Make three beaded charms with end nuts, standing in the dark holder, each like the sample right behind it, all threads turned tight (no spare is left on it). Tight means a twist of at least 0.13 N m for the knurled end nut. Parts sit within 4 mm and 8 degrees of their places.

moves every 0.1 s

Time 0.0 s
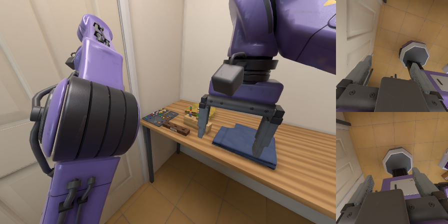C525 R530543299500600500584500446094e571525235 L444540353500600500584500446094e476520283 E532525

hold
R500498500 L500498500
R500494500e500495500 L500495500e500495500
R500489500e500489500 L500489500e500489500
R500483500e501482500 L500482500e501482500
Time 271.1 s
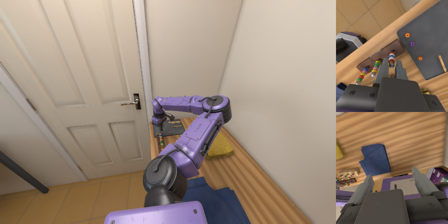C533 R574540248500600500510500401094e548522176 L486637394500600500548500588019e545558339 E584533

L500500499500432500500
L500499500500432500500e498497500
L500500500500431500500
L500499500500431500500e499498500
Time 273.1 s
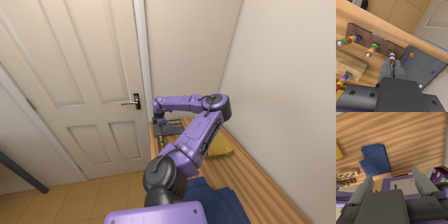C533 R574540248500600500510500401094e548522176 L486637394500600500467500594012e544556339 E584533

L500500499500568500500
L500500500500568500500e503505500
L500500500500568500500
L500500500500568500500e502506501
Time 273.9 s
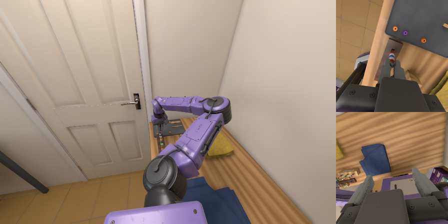C533 R574540248500600500510500401094e548522176 L486636394500600500597500525012e546559340 E584533

L500500500500568500500
L500500500500568500500e503508501
L500500500500568500500
L500500499500568500500e504509500
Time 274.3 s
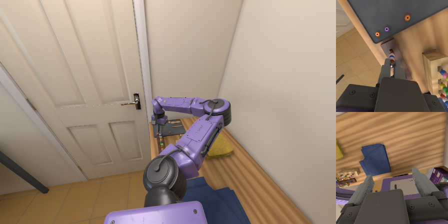C533 R574540248500600500510500401094e548522176 L486637394500600500584500446012e546562340 E584533

L500500499500568500500
L500500499500568500500e504510500
L500500500500568500500
L500500500500568500500e504512500
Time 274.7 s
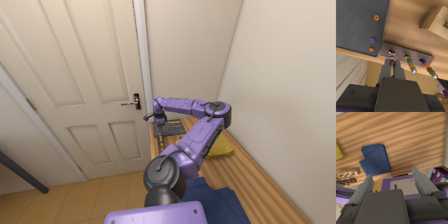C533 R574540248500600500510500401094e548522176 L486637394500600500517500402012e548565340 E584533

L500500500500568500500
L500500500500568500500e504513500
L500500500500564500500
L500500500500545499500
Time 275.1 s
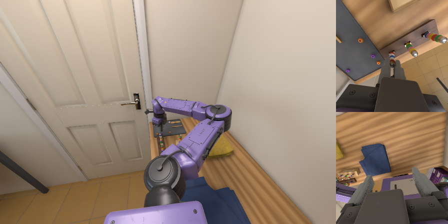C533 R574540248500600500510500401094e548522176 L486637394499600500440499420012e549569340 E584533

L500500500500523499500
hold
hold
hold
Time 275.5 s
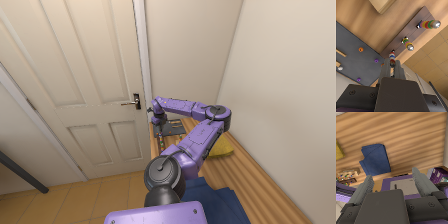C533 R574540248500600500510500401094e548522176 L486637394500600500425500433012e549569340 E584533

L500500500501481500510e501500499
L500500500500461500507
L500500499500444500500e499492499
L500500499500436500500
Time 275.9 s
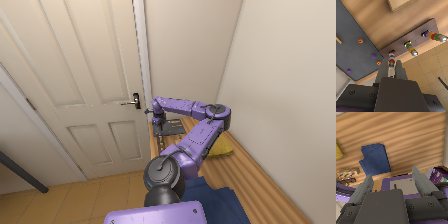C533 R574540248500600500510500401094e548522176 L486637394500600500454500411019e548568340 E584533

L500500499500433500500e498491499
L500500500500432500500
L500499500500432500500e497492500
L500499500500431500500
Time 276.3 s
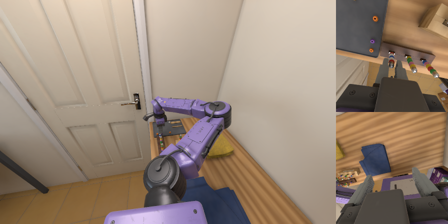C533 R574540248500600500510500401094e548522176 L486637394500600500534500406019e547564340 E584533

L500499500500431500500e497493500
L500500500499431500500
L500500500500431500500e497495500
L500500500500432500500
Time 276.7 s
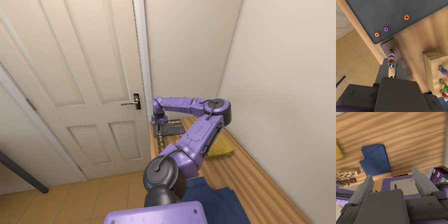C533 R574540248500600500510500401094e548522176 L486637394500600500593500462019e546561340 E584533

L500500500500432500500e498495500
L500499500500432499500
L500500499500431499500e498495500
L500500499500431500500
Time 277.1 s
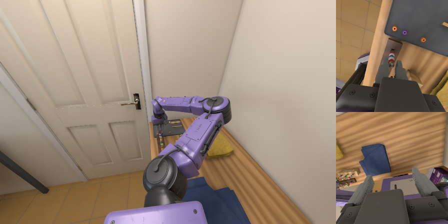C533 R574540248500600500510500401094e548522176 L486637394500600500590500543019e545559340 E584533

L500500500500431500500e498497500
L500500500500431500500
L500500500500431500500e498497500
L500500500500431500500
